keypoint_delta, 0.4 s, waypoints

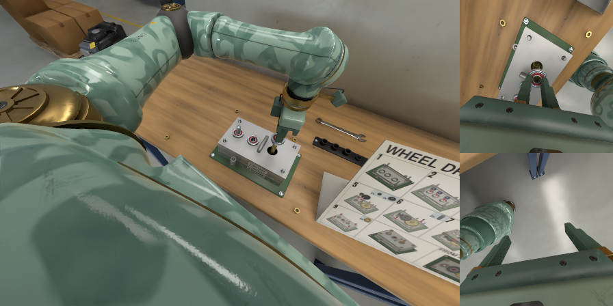R 445 409 -355, 1 100 -1, 77 -1 -64, 110. L 145 355 266, 0 100 1, -29 1 -96, 20. Base. Head 40 60. Camera 539, 0 87 50, 100 0 0

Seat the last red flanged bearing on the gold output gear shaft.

R500500500 L500530501500500497500500497 B500500500
